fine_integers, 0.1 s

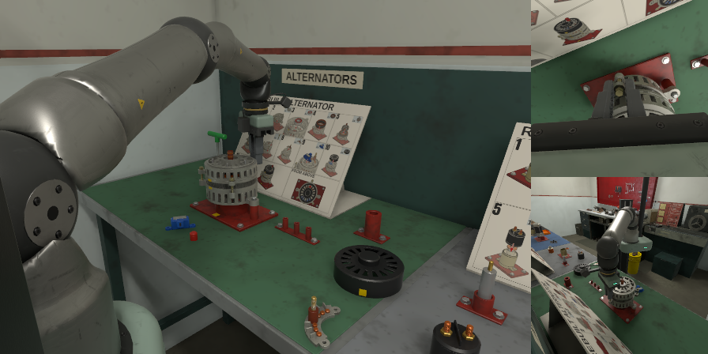R 652 -386 128, 0 0 -100, -98 -18 0, 15. Base. Camera -272 -118 404, 90 -29 -32, -31 -95 -1
65205,-38643,12767,-24105,20095,42,1487,0,0,0

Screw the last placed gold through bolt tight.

65552,-38535,12667,-28257,13670,53,1487,-3,-2,2
